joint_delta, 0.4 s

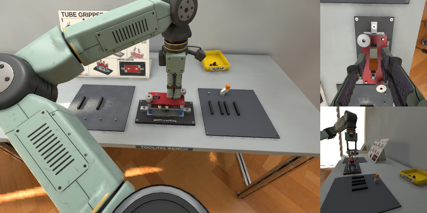R joints -56 110 69 111 63 99 30, 635 -43 980, 0 -3 -100, -100 3 0, 30. Torso joints 591. Base. Camera 236 1 1320, 68 1 -73, 1 -100 0

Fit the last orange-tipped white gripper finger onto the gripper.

R508522475466475526506500
